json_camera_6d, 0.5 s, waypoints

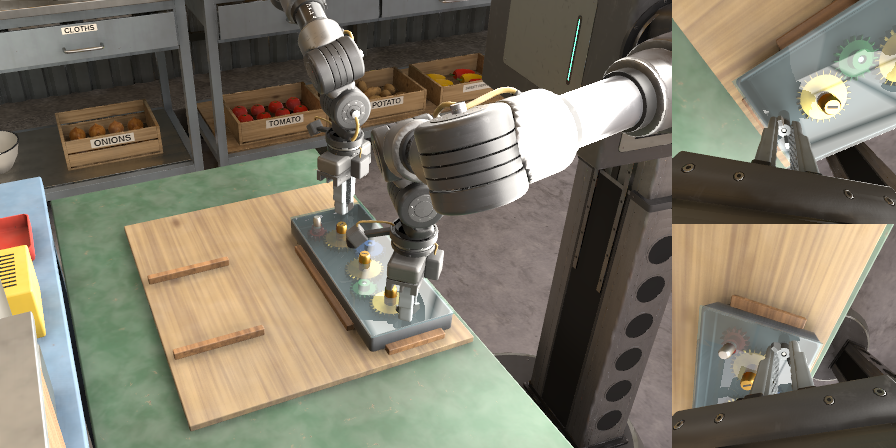R 15 -37 1366, 0 83 55, 58 -45 68, 14. L 112 132 1115, 0 83 56, 34 -52 78, 14. Base. Camera 791, 0 -83 -56
{"right": {"position": [0.015, -0.037, 1.366], "rotation": [-0.816, -0.320, 0.481, 0.578, -0.451, 0.681], "gripper": 0.014}, "left": {"position": [0.112, 0.132, 1.115], "rotation": [-0.942, -0.191, 0.277, 0.337, -0.523, 0.783], "gripper": 0.014}, "base": [0.000, 0.000, 0.000]}

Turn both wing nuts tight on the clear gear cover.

{"right": {"position": [0.015, -0.037, 1.366], "rotation": [-0.804, -0.330, 0.495, 0.595, -0.444, 0.670], "gripper": 0.043}, "left": {"position": [0.113, 0.132, 1.114], "rotation": [-0.934, -0.202, 0.296, 0.358, -0.518, 0.776], "gripper": 0.043}, "base": [0.000, 0.000, 0.000]}
